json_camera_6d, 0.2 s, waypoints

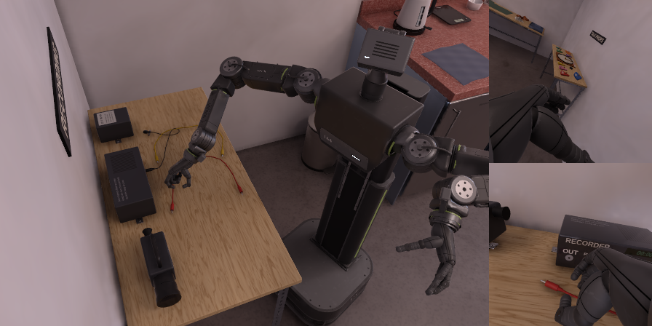R -237 94 1412, 2 96 29, -99 5 -9, 14, tips 14 21 90, 14 58 91, 5 36 62, -8 33 56, -18 33 50. L 361 224 823, -86 51 1, -45 -76 47, 81, tips 13 10 103, 18 -89 104, 3 -89 105, -11 -90 102, -24 -88 86. Base. Camera 1168, 3 -68 -73
{"right": {"position": [-0.237, 0.094, 1.412], "rotation": [0.101, 0.286, -0.953, -0.995, 0.050, -0.091], "gripper": 0.014, "thumb": [0.014, 0.021, 0.090], "index": [0.014, 0.058, 0.091], "middle": [0.005, 0.036, 0.062], "ring": [-0.008, 0.033, 0.056], "little": [-0.018, 0.033, 0.050]}, "left": {"position": [0.361, 0.224, 0.823], "rotation": [-0.249, -0.400, -0.882, -0.448, -0.760, 0.471], "gripper": 0.081, "thumb": [0.013, 0.010, 0.103], "index": [0.018, -0.089, 0.104], "middle": [0.003, -0.089, 0.105], "ring": [-0.011, -0.090, 0.102], "little": [-0.024, -0.088, 0.086]}, "base": [0.000, 0.000, 0.000]}

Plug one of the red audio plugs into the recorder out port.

{"right": {"position": [-0.255, 0.127, 1.415], "rotation": [0.086, 0.287, -0.954, -0.996, 0.038, -0.079], "gripper": 0.014, "thumb": [0.014, 0.020, 0.090], "index": [0.014, 0.058, 0.091], "middle": [0.005, 0.036, 0.062], "ring": [-0.008, 0.033, 0.056], "little": [-0.018, 0.033, 0.050]}, "left": {"position": [0.361, 0.224, 0.823], "rotation": [-0.250, -0.401, -0.882, -0.449, -0.759, 0.472], "gripper": 0.081, "thumb": [0.013, 0.010, 0.103], "index": [0.018, -0.089, 0.104], "middle": [0.003, -0.089, 0.105], "ring": [-0.011, -0.090, 0.102], "little": [-0.024, -0.088, 0.086]}, "base": [0.000, 0.000, 0.000]}
